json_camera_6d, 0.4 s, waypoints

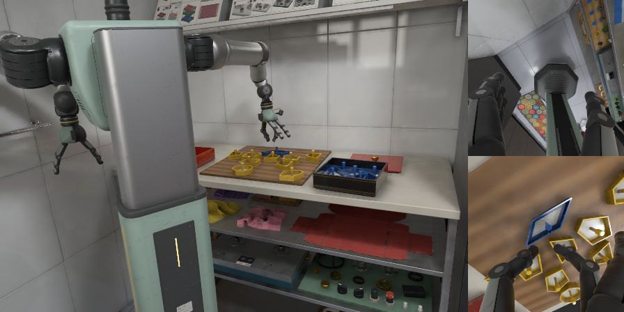R 183 -87 1706, 14 97 18, 60 6 -80, 24, tips 0 -21 145, 23 102 129, 0 20 146, -23 103 129. L -569 31 1256, 7 96 27, 86 -19 46, 126, tips 0 76 145, 23 -74 147, 0 -74 147, -23 -74 147. Base. Camera 495, -7 -96 -27
{"right": {"position": [0.183, -0.087, 1.706], "rotation": [0.789, -0.222, 0.573, 0.597, 0.056, -0.800], "gripper": 0.024, "thumb": [0.000, -0.021, 0.145], "index": [0.023, 0.102, 0.129], "middle": [0.000, 0.020, 0.146], "ring": [-0.023, 0.103, 0.129]}, "left": {"position": [-0.569, 0.031, 1.256], "rotation": [-0.499, -0.205, 0.842, 0.864, -0.194, 0.464], "gripper": 0.126, "thumb": [0.000, 0.076, 0.145], "index": [0.023, -0.074, 0.147], "middle": [0.000, -0.074, 0.147], "ring": [-0.023, -0.074, 0.147]}, "base": [0.000, 0.000, 0.000]}

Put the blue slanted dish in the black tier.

{"right": {"position": [0.214, -0.075, 1.719], "rotation": [0.759, -0.236, 0.607, 0.632, 0.041, -0.774], "gripper": 0.024, "thumb": [0.000, -0.021, 0.145], "index": [0.023, 0.102, 0.130], "middle": [0.000, 0.020, 0.146], "ring": [-0.023, 0.103, 0.129]}, "left": {"position": [-0.569, 0.031, 1.256], "rotation": [-0.499, -0.204, 0.842, 0.864, -0.194, 0.464], "gripper": 0.126, "thumb": [0.000, 0.076, 0.145], "index": [0.023, -0.074, 0.147], "middle": [0.000, -0.074, 0.147], "ring": [-0.023, -0.074, 0.147]}, "base": [0.000, 0.000, 0.001]}
